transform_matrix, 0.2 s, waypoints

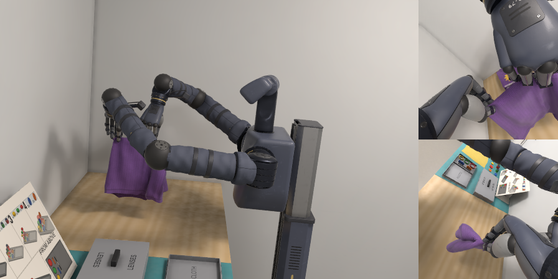R 458 -68 1127, 2 -27 -96, 23 94 -26, 0, tips 12 39 125, 18 51 126, 4 51 126, -13 47 122, -27 49 109. L 594 -61 1125, 1 -22 -98, -10 97 -22, 1, tips 14 -32 125, 19 -49 125, 3 -48 126, -12 -47 122, -28 -49 109. Base. Camera 228 1734 1536, 1 -98 -21, -100 -3 9
right matrix: -0.973 0.231 0.015 0.458 0.218 0.938 -0.268 -0.068 -0.076 -0.257 -0.963 1.127; gripper: 0.000; thumb: 0.012 0.039 0.125; index: 0.018 0.051 0.126; middle: 0.004 0.051 0.126; ring: -0.013 0.047 0.122; little: -0.027 0.049 0.109
left matrix: -0.995 -0.098 0.010 0.594 -0.098 0.972 -0.215 -0.061 0.012 -0.215 -0.976 1.125; gripper: 0.001; thumb: 0.014 -0.032 0.125; index: 0.019 -0.049 0.125; middle: 0.003 -0.048 0.126; ring: -0.012 -0.047 0.122; little: -0.028 -0.049 0.109
base: 0.000 0.000 0.000

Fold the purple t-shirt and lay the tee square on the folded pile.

right matrix: -0.973 0.229 0.008 0.454 0.223 0.953 -0.204 -0.002 -0.055 -0.196 -0.979 1.118; gripper: 0.001; thumb: 0.018 0.063 0.115; index: 0.019 0.037 0.120; middle: 0.004 0.044 0.122; ring: -0.013 0.048 0.122
left matrix: -0.995 -0.099 0.010 0.591 -0.100 0.984 -0.148 0.004 0.005 -0.148 -0.989 1.118; gripper: 0.000; thumb: 0.017 -0.055 0.117; index: 0.020 -0.036 0.120; middle: 0.004 -0.041 0.123; little: -0.027 -0.049 0.109
